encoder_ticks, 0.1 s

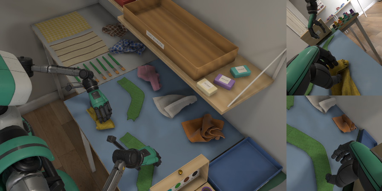R joints 68 96 -61 130 67 -52 37, 463 -326 83, 0 0 -100, 99 11 0, 42, tips 15 18 124, 21 75 125, 4 76 125, -13 76 122, -27 78 109. L joints 60 46 -60 105 110 -56 -59, 442 8 34, -4 -38 -93, 10 92 -38, 24, tips 15 -27 125, 21 -66 125, 4 -67 126, -13 -67 122, -28 -69 109. Torso joints 171. Base. Camera 144 -751 1092, 39 54 -75, 82 -58 1
2820,3141,1354,3529,2814,1455,2471,42,15,18,124,21,75,125,4,76,125,-13,76,122,-27,78,109,2732,2568,1370,3243,3300,1407,1372,24,15,-27,125,21,-66,125,4,-67,126,-13,-67,122,-28,-69,109,171,0,0,2048

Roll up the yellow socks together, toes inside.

2820,3141,1354,3529,2814,1455,2471,43,15,18,124,21,76,125,4,75,125,-13,76,122,-28,78,109,2790,2560,1333,3260,3221,1378,1466,32,15,-25,125,21,-69,125,4,-69,126,-13,-71,122,-28,-72,109,171,0,0,2048
